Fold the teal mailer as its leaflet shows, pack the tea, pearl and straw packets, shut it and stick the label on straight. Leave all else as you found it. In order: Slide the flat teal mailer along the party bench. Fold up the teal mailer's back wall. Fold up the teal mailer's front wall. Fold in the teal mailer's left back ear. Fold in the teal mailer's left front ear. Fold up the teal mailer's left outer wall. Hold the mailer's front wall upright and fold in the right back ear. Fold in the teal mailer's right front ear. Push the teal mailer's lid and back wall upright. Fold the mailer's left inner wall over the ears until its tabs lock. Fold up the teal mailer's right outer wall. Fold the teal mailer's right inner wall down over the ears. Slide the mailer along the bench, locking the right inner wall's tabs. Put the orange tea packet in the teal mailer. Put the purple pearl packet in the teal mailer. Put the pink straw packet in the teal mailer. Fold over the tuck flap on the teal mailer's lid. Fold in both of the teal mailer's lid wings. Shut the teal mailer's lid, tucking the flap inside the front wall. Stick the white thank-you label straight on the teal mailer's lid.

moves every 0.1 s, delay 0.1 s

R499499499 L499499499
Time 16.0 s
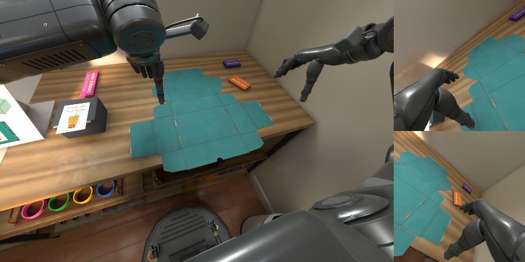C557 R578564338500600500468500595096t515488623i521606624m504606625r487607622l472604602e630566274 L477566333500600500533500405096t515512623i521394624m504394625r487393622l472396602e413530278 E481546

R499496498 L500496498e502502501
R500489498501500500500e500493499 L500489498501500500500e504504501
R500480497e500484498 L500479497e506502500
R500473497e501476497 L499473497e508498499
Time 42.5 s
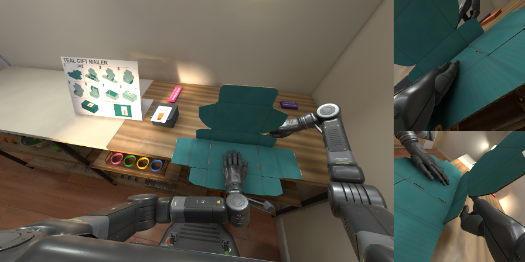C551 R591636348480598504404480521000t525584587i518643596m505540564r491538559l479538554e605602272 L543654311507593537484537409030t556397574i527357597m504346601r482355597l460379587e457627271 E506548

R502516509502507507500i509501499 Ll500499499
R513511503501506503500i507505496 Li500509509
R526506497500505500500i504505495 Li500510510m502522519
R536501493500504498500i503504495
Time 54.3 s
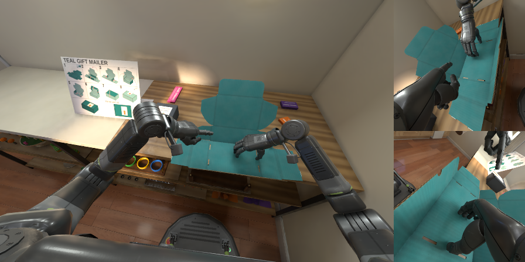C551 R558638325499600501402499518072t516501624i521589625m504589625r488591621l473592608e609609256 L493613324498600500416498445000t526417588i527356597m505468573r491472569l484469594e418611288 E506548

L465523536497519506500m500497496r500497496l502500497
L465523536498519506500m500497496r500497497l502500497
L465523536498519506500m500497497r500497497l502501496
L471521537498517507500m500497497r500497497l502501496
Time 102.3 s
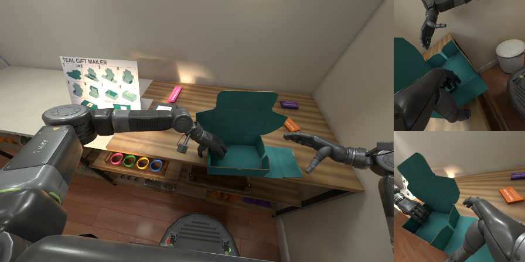C551 R593613315417554492491501600096t515471613i521622614m504623615r487624611l471619590e617608222 L516633323505600496401505511070t515495624i521410625m504410625r488411622l472409608e416570313 E506548

R510495488506489486500 L505502501501500504500
R509495488506489486500 L505502502500500504500
R509496487506489486500 L505503501500500504500
R509496487506489486500 L505503500501500504500
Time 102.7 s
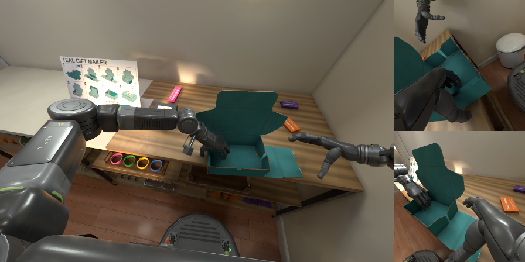C551 R598612310431571485475495597096t515471613i521622614m504623615r487624611l471619590e621603222 L518633323499600499401499511072t515497624i521409625m504409625r488409622l472407608e421567315 E506548

R509495487506489486500 L504506500501500504500
R509495487506489486500 L503508500501500504500
R509495487506488485500 L503510499500500503500
R509496487506489486500 L503511499500500503500
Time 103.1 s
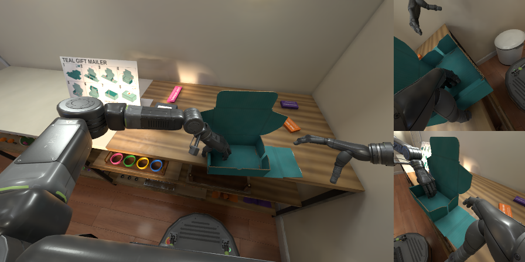C551 R602611305448584483459493591096t515471613i521622614m504623615r487624611l471619590e624598221 L520636324493600500401493511072t515497624i521409625m504409625r488409622l472407608e425567317 E506548

R506497491504493491500 L501510499
R502499496502497496500
R501500501500499499500 Lm500498501
R500500502 Lt501497500
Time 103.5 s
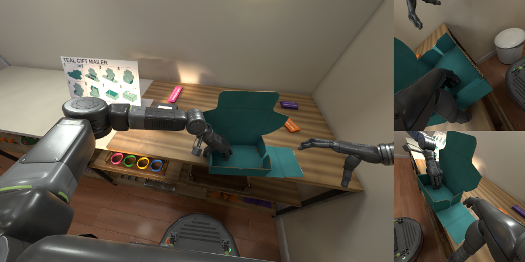C551 R606611301463591484449494586096t515471613i521622614m504623615r487624611l471619590e626596220 L522637324493600501401493511073t515499624i521410625m504411625r488409622l472407608e428568317 E506548

L499510499500500503500
Lt500497501m500497501
Lt500497501i500498500
Lm500496501
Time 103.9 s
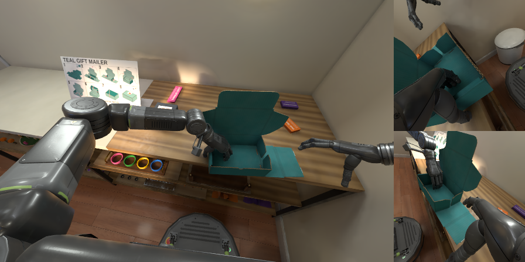C551 R606611301463591483448495585096t515471613i521622614m504623615r487624611l471619590e627596220 L522637324493600501401493511073t515499624i521410625m504411625r488409622l472407608e428568317 E506548

hold
R500499500 Lt500496501i500498501m500496502
Lt500495501
Lm500495502
Li500497500
hold
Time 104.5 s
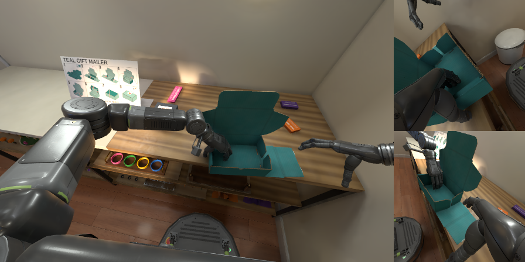C551 R606611301463591483448495585096t515471613i521622614m504623615r487624611l471619590e627596220 L522636324493600501401493511072t515497625i521410626m504410625r488409622l472407608e428568317 E506548

Li500497499m499495501
R500502505500502498500t500505503i500495504m500495504r500495503l501495505
R498507514499508494500t500510506i500489507m500490507r500490507l501490509 L500509498m499494501
R495512521499513491500t500512507i500487508m500487508r500488508l500488509
R494515525499515489500i500489507m500488507r500489507l500490507 L500508498499499504500i500501500
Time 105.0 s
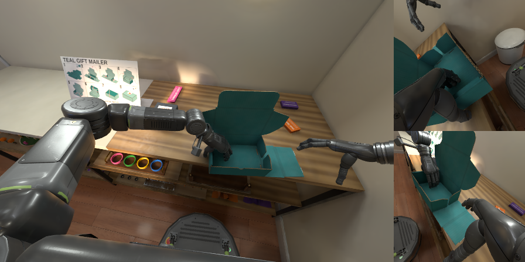C551 R606613304466593485454498589096t515477617i521615619m504616620r487617615l472612597e627595220 L522636324493600501401493511073t515497625i521407625m504410625r488409622l472407608e427568317 E506548

R494515525499515488500i500495503m500494503r500495503l500496503 L499508497i500502500
R494514526499515488500t500504502i500497502m500497502r500496503l500498502 L499507497500499503500
R493514525500515488500t500503502m500499500r500497502 L499507497500499503500
R493514525500515489500t500504500i500494502m500496501 L499506497t501498500
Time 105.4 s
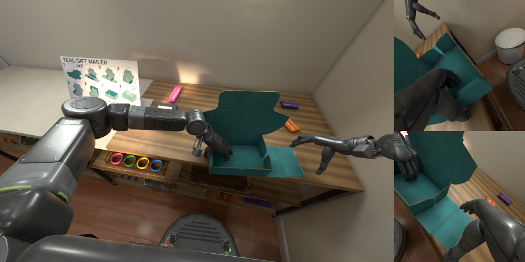C551 R604619314479597489474506596096t515485621i521607624m504607625r487609621l472605602e628594223 L522636324493600501401493510072t514496625i521409625m504409625r488409622l472407608e427568317 E506548

R493515525500515489500t500497498i500499500m500499500 L499506497499498503500m499495501
R494515525499515488500t500502501 L499505497
R494515523500514489500 L499505497t501499500
R494515519500512491500 L499504497500499502500t501500500
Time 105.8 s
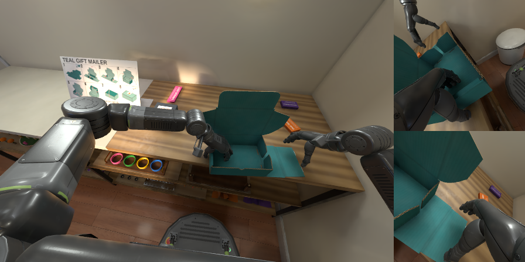C551 R602625324493599491496509599096t515486622i521605624m504606625r487607622l472604602e626596231 L522636323492600500401492508071t514495625i521409625m503409625r488409622l472407608e427567317 E506548

R496516512500508494500t500501500
R498518505500504496500 L499503497500499502500t502500500m500495501
R499519500 L500503497500499503500t502500500
R499520498 L500502496500498502500t501501500m501496501
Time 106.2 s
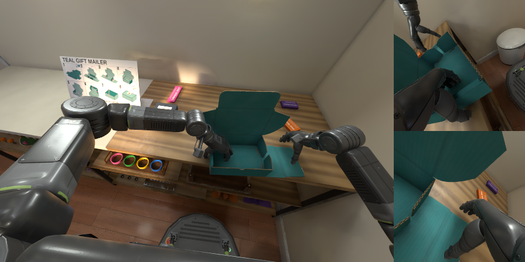C551 R601632328500600491506509599096t515488623i521606624m504606625r487607622l472604602e623600236 L522636323492600500401492507072t515496624i521409625m503408625r488409622l472407608e427567317 E506548

R500517496
R499509492
R498503488
R498503487 Lm501498501
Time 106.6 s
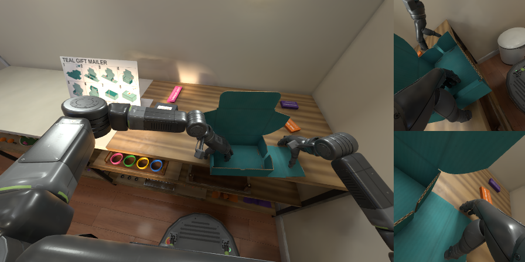C551 R601637327500600492506508600096t515488622i521606624m504610624r487607622l472604602e622602234 L522636322492600500400492505073t516497624i521409625m504407625r488409622l472407608e428567317 E506548

R499502486 Lt499500500
R499502486m500495502 Lm501499501
R499497488m500494502
R499486493i500498501m499493502 Lt500501500
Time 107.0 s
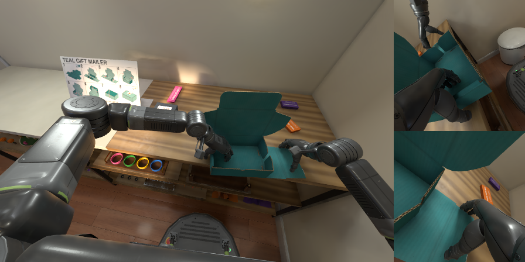C551 R601637323500600493506507600096t515488622i521607623m504611624r487607622l472604602e623601229 L522636322492600500400492505073t515497624i521409625m505407626r488409622l472407608e428567317 E506548

R500476495499498501500t500500501i500498501m500493502 L498504499t500501500m500500501
R502472492500494501500m500498501 L498505499
R503477486501489500500m500502499 Lm499500501
R505487484502485500500i500501500 L497506499
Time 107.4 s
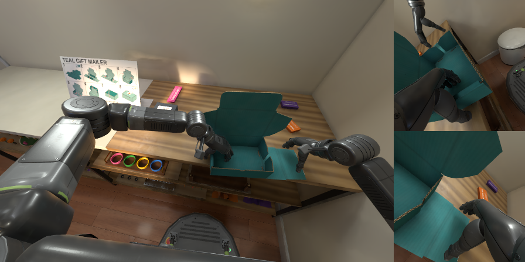C551 R601629319499600492501508600096t515487623i521605624m504604626r487607622l472604602e626597227 L523636322492600500400492505074t515498624i521409625m505408626r488409622l472407608e428567317 E506548

R506494485503482501500m500502499 L497507499t500499500
R508498486504481502500
R508498486504480501500 L497508500
R508498486503481501500 L497509500
